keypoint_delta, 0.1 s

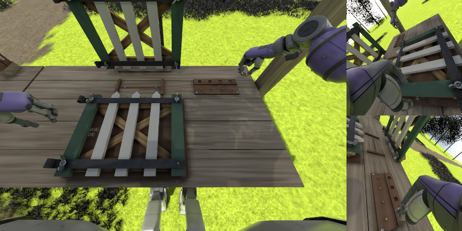R 336 375 453, 0 100 1, -72 0 70, 7, tips 15 31 124, 16 61 125, 7 44 63, -10 42 56. L -429 340 173, 0 100 0, -87 0 -50, 36, tips 15 -21 124, 24 -72 126, 6 -72 125, -10 -40 66. Base. Head 0 60. Camera 1330, 0 87 50, 100 0 0

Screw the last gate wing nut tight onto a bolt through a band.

R500500500494501505505501495t501511497i502490497m500500500r500500500 L500500500496500498504500502t500500500i500499500r500499499 B497500500 E500499
